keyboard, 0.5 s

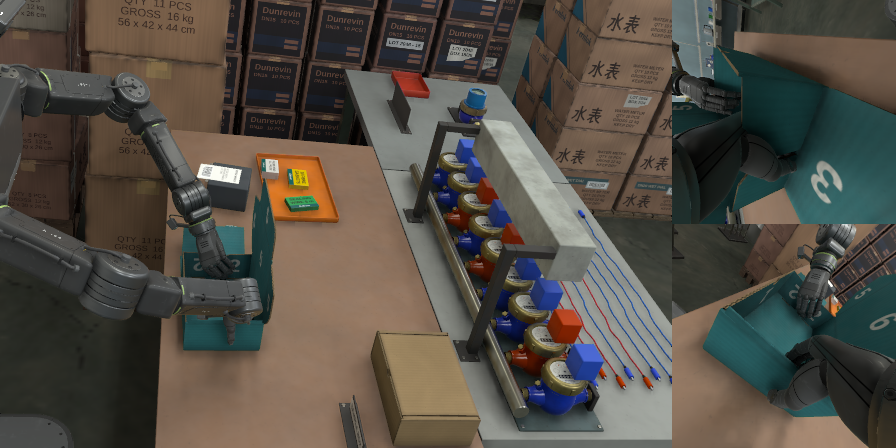R -23 1172 1270, 6 100 -2, -14 3 99, 36, tips 13 22 105, 17 70 105, 4 71 105, -10 68 102, -24 90 84. L -68 1197 1503, 54 82 21, -12 -16 98, 0, tips 11 -30 105, 17 -41 103, 4 -40 105, -11 -39 102, -23 -40 92. Base. Camera 2053, 10 55 83, 98 -18 0

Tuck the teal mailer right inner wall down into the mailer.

R> d2 f15 s1 q1 l1 x9 thumb 1 9 -2 index 0 -3 0 middle 0 -2 0 little 0 -1 1
